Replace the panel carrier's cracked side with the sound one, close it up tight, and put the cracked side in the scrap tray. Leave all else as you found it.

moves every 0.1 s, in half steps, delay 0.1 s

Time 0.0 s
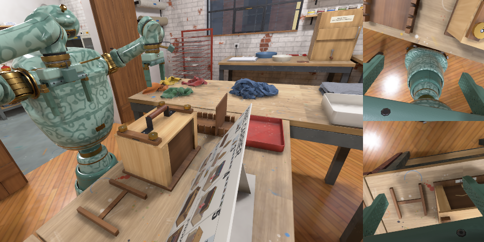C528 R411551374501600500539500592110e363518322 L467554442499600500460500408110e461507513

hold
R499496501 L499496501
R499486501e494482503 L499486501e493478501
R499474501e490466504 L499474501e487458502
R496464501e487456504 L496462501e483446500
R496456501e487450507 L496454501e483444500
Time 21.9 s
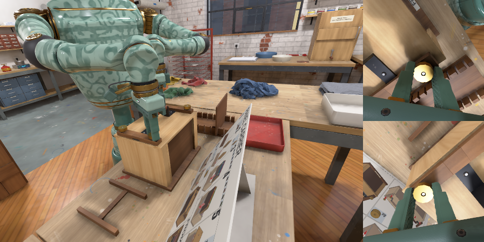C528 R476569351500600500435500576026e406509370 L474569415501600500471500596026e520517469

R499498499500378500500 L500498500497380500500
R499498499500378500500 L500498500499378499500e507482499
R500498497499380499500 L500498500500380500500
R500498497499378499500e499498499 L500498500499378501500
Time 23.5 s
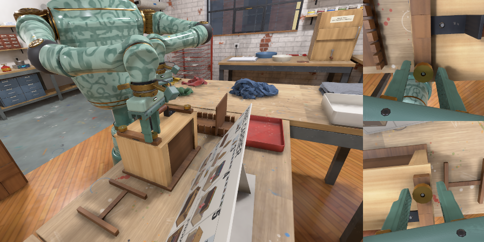C528 R476569350500600500456500410038e406512371 L474569415500600500424500435037e523507467

R499500501500620500500 L500502500501620499500e496526507
R499500501499622501500 L500500500501622499500
R499498501499622501500 L499500501501620499500
R499498501500622500500 L499500501500622500500
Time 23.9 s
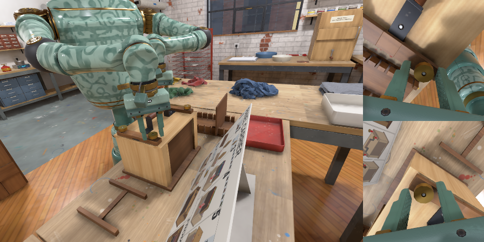C528 R476569350500600500403500477038e406511371 L474569415500600500401500517037e522511468

R499498499500622500500 L499500501500622500500e494526509
R499500499501622501500 L499500501501622499500
R499500501501622501500e501486496 L500498500501622499500
R500500503500620500500 L500498500501620499500
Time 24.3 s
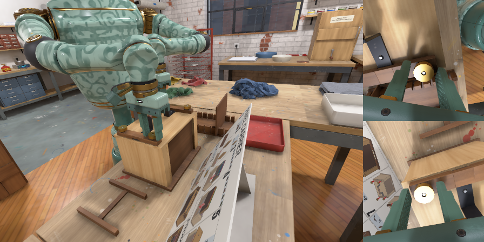C528 R476569350500600500422500562038e406510370 L474569415500600500452500588037e521516470

R500498500499622501500 L499500501500620500500e490526507
R499498501500622500500 L499500501500620500500
R499498501500622500500 L500500503499622499500
R499500501501620501500 L499500501499620499500e490526504
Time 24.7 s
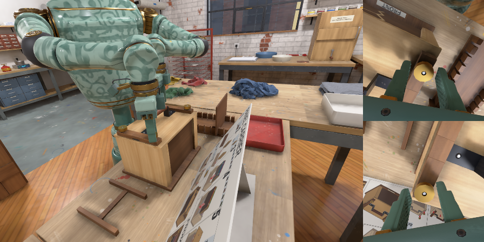C528 R476568350500600500499500600038e406507369 L474569415500600500538500593037e519521471

R499500501501622501500 L500500500500622500500
R500500500500622500500 L500500500501622499500
R500498500500622500500 L500498500501622499500e484524504
R499498501500620500500 L499500501500620500500
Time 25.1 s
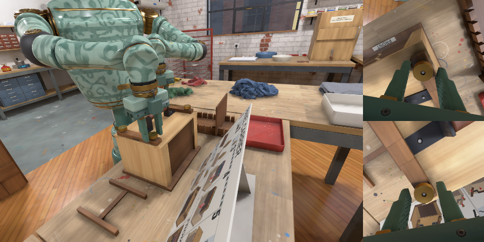C528 R476569350500600500577500564038e406506369 L474569415500600500596500529037e517525471

R499498501499622501500 L499500501500622500500
R499500501499620501500 L499500501500620500500e484528504
R500500503500614500500 L500498500500614500500
R499498501500572500500 L499500501500572500500
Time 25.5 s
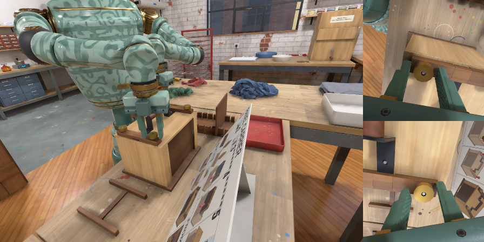C528 R476569350500600500598500481038e406504369 L474569415500600500583500444037e514531473

R500498500500528500500
hold
R499500501500500500500
hold
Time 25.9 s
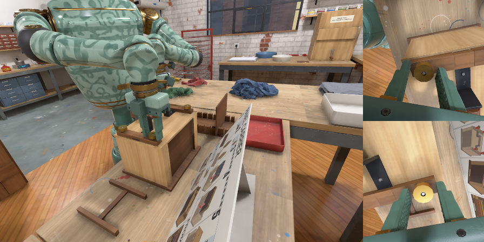C528 R476569350500600500587500451038e406504369 L474569415500600500562500421037e512533473

hold
R500498500501450499478e500498500 L500500500500452500478
R500498500501400499500 L500500500500402500500
R499498501501380499500 L500498500500380500500e514476494
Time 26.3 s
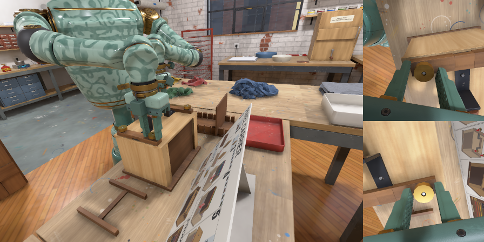C528 R476569350500600500593500463027e406504368 L474569415500600500571500430027e513532473

R499498501500378497500 L500498500500378500500
R499498501500380497500 L500498500500380500500
R499498501499378499500 L500498500499378499500e514474494
R499498501500378500500 L500498500499378499500
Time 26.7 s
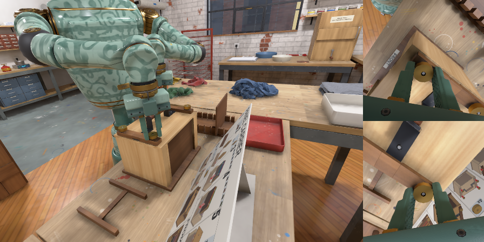C528 R476569350500600500588500548027e406506369 L474569415500600500600500510027e516526472

R499498501500378500500 L500498500499376499500
R499498501501378499500 L500498500500378500500e510476496
R500498500501378499500 L500498500500380500500
R499496499501378499500 L500498500499378499500
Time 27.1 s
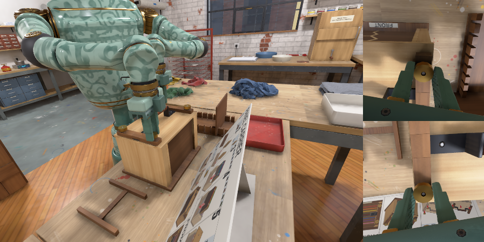C528 R476569350500600500519500598027e406508370 L474569415500600500555500584027e519521471

R499496499500378500500e499500499 L500498500499376499500e510478496
R499496499500378500500 L500498500497378500500
R499496499500378500500 L500498500497378500500
R499496499500378500500 L500498500497378500500
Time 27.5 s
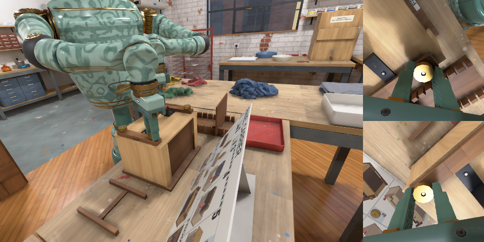C528 R476569350500600500435500576027e406509370 L474569415500600501469500595027e520517469

R499496499500378497500 L500498500499378499500e504482496
R499496499500378497500 L500498500500378500500
R500496497499378499500 L500498500499378499500
R500496497499378499500 L500496500499378499500
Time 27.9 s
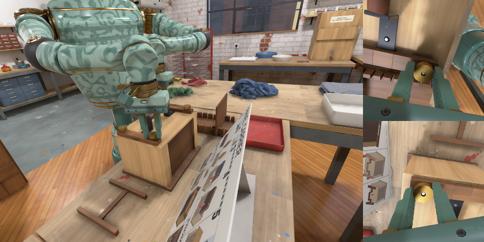C528 R476569351500600501400500498027e406511370 L474569415500600500407500536027e522512469

R500496497499378499500 L500496500500380500500
R500496497500378497500 L500496500499380501500e503484497
R501496499500378497500 L500496500497378500500
R501496499500380497500e497498497 L500496500497378500500
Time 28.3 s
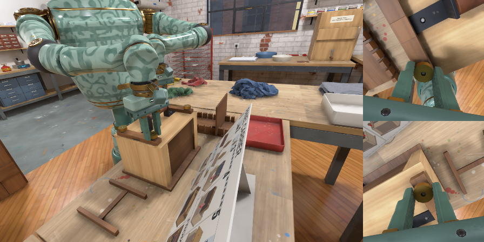C528 R476569351499600500439500420027e406512371 L474569415500600500413500450027e523507467

R501496499500386497500 L500496500499386501500
R501496499501428499500 L500496500499428501500
R501496499500480500511 L499496499499480501511
R501496499500544500500 L499496499500544500500
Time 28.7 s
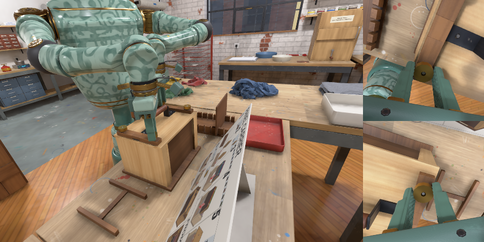C528 R476569350500600500509500400027e406512371 L474569415500600501470501405027e523503466

R500496500501594499500 L500498500500594500500
R500500503501618499500 L499500501500618500500e497524506
R499500501500624500500 L500500503501624499500
R499498501499622501500 L499500501501622499500
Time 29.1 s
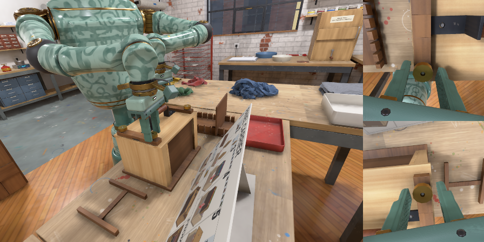C528 R476568350500600500456501410038e406512371 L474569415500600500425500434038e523506467

R499498501501622501500 L500500500500622500500e496526507
R499500501501622501500 L499500501500620500500
R500500500500620500500e501490496 L499500501501620499500
R499500501499622501500 L500500500501622499500
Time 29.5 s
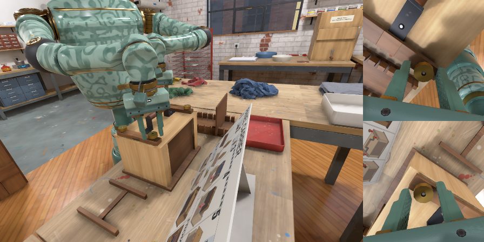C528 R476568350500600500403500477038e406511371 L474569415500600500401500516038e522511468

R497498500501622501500 L500500500500622500500e493526507
R499498501501622501500 L500500500500622500500
R501500501500622500500 L499500501501622499500
R501500501499620501500 L499500501500620497500e493524504
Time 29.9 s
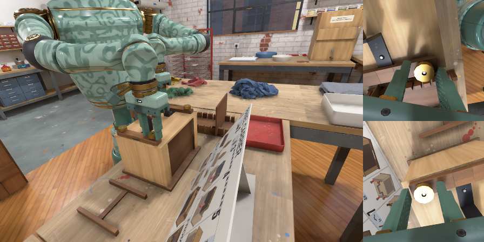C528 R476568350500600500422500562038e406509370 L474569415500600500451500587038e521515469

R497498500501622501500 L499498501500622500500
R499498501501622501500 L499500501500622500500
R499498501500622500500e500486497 L500500500500622500500e490526504
R500500503500622500500 L499500501500622500500
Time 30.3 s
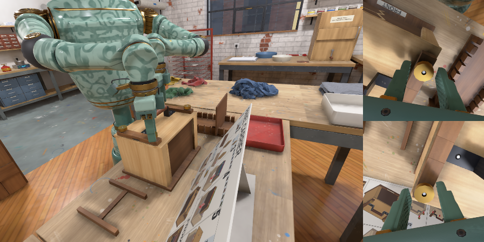C528 R476568350500600500499500600038e406508369 L474569415500600500537500593038e519520470

R499500501500622500500 L500500503500620500500
R499498501501620501500 L499500501501620499500e487526504
R500498500501620501500 L500498500501622499500
R500498500500622500500 L500500500500622500500
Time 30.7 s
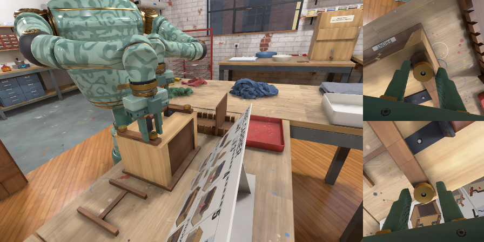C528 R476568350500600500577500564038e405506369 L474569415500600500595500530038e517525471

R499500501499622501500 L499500501500622500500e485528507
R499500501501622501500 L499500501500622500500
R499498501500614500500 L499500501500612500500
R500498500500572500500 L500500500500572500500
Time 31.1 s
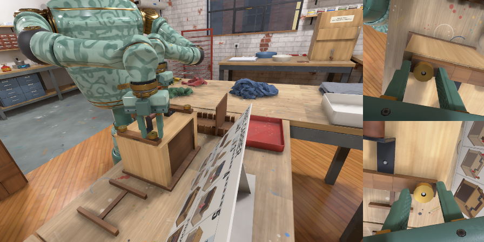C528 R476568350500600500598500481038e406504369 L474569415500600500583500444038e514531472

R499500501500528500500 L499498501500528500500
R499500501
hold
L500500500
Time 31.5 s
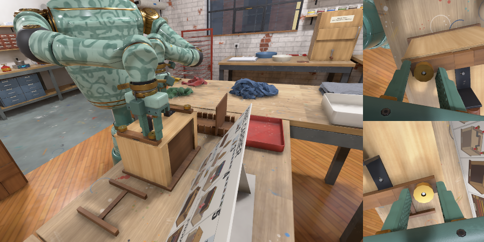C528 R476568350500600500587500450038e406504368 L474569415500600500561500421038e513532473

hold
R500498500500472500478 L500500500500474500478e500500500
R501498501500426500500 L500500500500428500500
R500500503500394500500e501502501 L499498499499394499500
R500500503500384500500 L499498501499382499500
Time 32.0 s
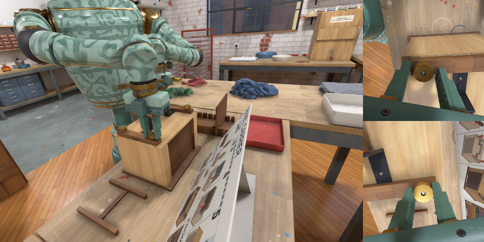C528 R476568350500600500596500472026e406504369 L474569415500600500578500437038e513531472

R499498501500382500500 L499498501499382501500e514478497
R499498501501380499500 L500498500499382501500
R499498501501380499500 L500498500499382501500
R499498501501382499500 L500498500499382501500e511478497
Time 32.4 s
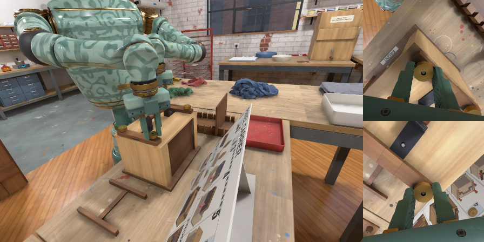C528 R476568350500600500584500555026e406506369 L474569415500600500598500518027e517526471

R500498500499382499500 L500498500500380500500
R500498500499384499500 L500498500500382500500
R500498500501382499500 L500498500499384501500e508480497
R500498500501382499500 L500498500499382501500
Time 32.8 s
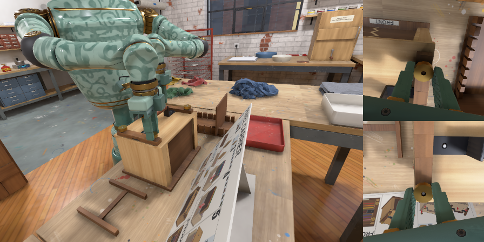C528 R476568350500600500513500599025e406508369 L474569415500600500549500587027e519520470

R500498500501382499500 L499498499497380500500
R500498500501382499500e500500500 L499498499497382500500e507480496
R500498500501380499500 L499498499497382500500
R500498500501382499500 L499498499497384500500
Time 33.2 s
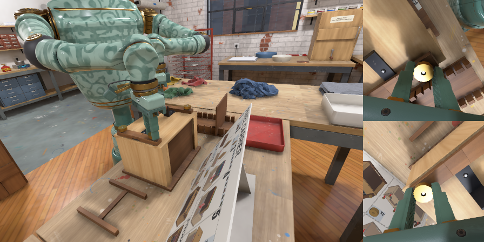C528 R476568350500600500433500574025e406509370 L474569415500600500466500594027e521516469

R500498500501384499500 L499498499497384500500e506482497
R500498500501384499500 L500498497497382500500
R500498500501380499500 L500498497497380500500
R500498500501382499500 L500498497497382500500
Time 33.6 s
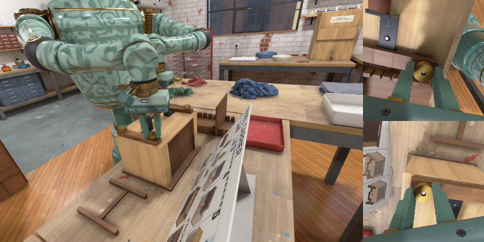C528 R476568350500600500400500497025e406510370 L474569415500600501406500535027e522511468

R499500499499382499500 L500496497497382500500e503482497
R500500500499382499500 L500496497497384500500
R500498500500382500500 L500496497497384500500
R500498500500384500500 L500498497499382501500
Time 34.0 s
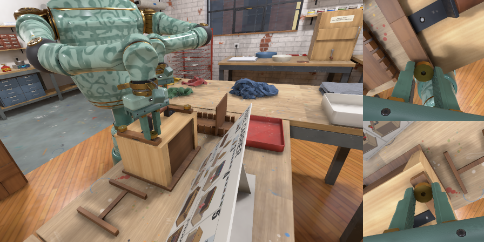C528 R476568350500600500438500422025e406512371 L474569415500600500413500452027e523507467

R500500500501402499500 L501498499500400500500
R500500500501434499500 L501498499499434499500
R499500499500458500500 L500498497499460499500e501496499
R500500500500468500500e499494496 L501498499497468500500
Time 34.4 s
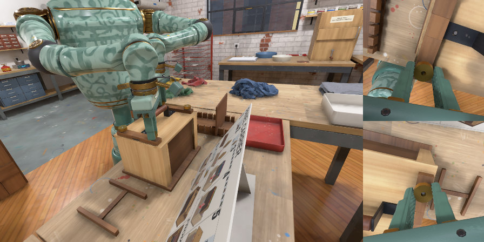C528 R476568350500600501502501400025e406513372 L474569415500600500464501407027e523503466

R500498500500468500500 L501498499499470501500
R503496500499470499500e501506504 L501498499500470500500
R501496499499476499500e507534521 L500498497500468500500
L501498499499472499500
